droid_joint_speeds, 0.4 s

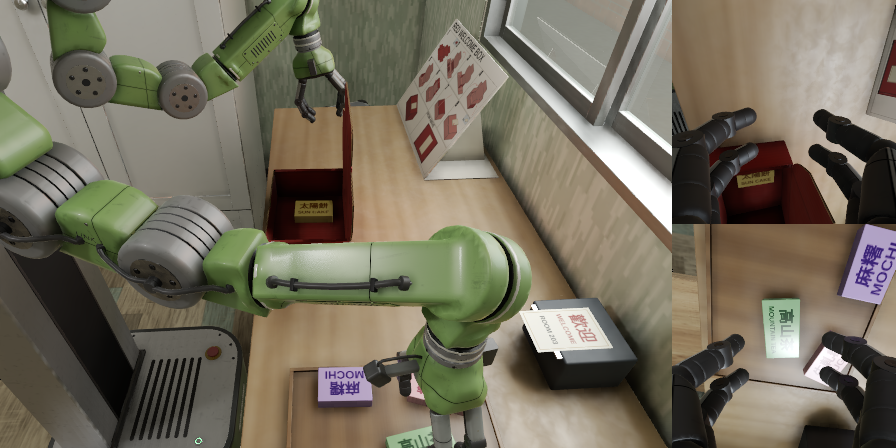R joints 21 25 42 41 129 137 8, 589 -388 109, 0 0 -100, -17 98 0, 69, tips 18 -43 147, 18 42 147, -18 42 147, -18 -43 146. L joints 25 -14 69 69 73 -151 -139, 492 343 159, 22 -8 -97, 97 -3 22, 50, tips 19 33 147, 18 -33 147, -18 -33 147, -18 33 147. Torso joints 646. Base. Camera 455 -647 646, 5 76 -65, 100 -6 0

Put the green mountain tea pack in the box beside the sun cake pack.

[0.00, 0.07, -0.49, 0.09, 0.36, -0.55, 0.36, 0.45, 0.000, 0.000, 0.000, 0.000, 0.000, 0.000, 0.000, 0.000, 0.000, 0.000, 0.000, 0.000, 0.00, 0.00, 0.00, 0.00, 0.00, 0.00, 0.00, 0.60, 0.000, 0.000, 0.000, 0.000, 0.000, 0.000, 0.000, 0.000, 0.000, 0.000, 0.000, 0.000, 0.000, 0.000, 0.000, 0.000]
